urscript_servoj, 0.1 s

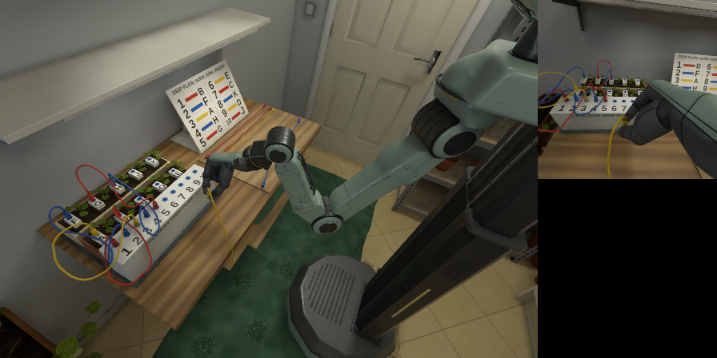R joints -33 26 128 -15 -110 52, 573 295 1037, 17 46 -87, 94 -34 0, 0, tips 19 43 149, 21 70 151, 8 54 76, -13 51 67. Torso joints 569. Base. Camera 237 674 1613, 27 -64 -72, -88 -47 9
servoj([-0.5728, 0.4573, 2.2388, -0.2601, -1.9124, 0.9055])
rq_move(255)
set_thumb([0.019, 0.043, 0.149])
set_index([0.021, 0.070, 0.151])
set_middle([0.008, 0.054, 0.076])
set_ring([-0.013, 0.051, 0.067])
set_torso([0.569])
set_base([0.000, 0.000, 0.0000])

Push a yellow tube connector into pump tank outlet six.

servoj([-0.5537, 0.4864, 2.0900, -0.2372, -1.7869, 0.9315])
set_thumb([0.022, 0.059, 0.144])
set_index([0.023, 0.055, 0.146])
set_ring([-0.013, 0.052, 0.068])
set_base([0.000, 0.000, 0.0002])
